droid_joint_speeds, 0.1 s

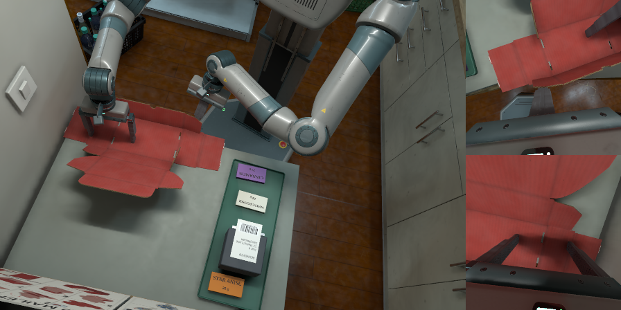R joints 33 35 -39 88 45 -89 5, 615 -309 866, 9 4 -100, 42 -91 0, 128. L joints 55 5 -101 110 35 -91 118, 414 -104 889, 29 -8 -95, 16 -98 13, 0. Torso joints 892. Base. Camera 960 189 1909, -44 -10 -89, -51 85 15

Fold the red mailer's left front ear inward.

[0.00, 0.00, 0.00, -0.01, -0.01, 0.01, 0.00, 0.00, 0.24, 0.00, -0.11, -0.18, 0.11, 0.32, -0.59, 1.00, 0.007, 0.000, 0.000, 0.00]
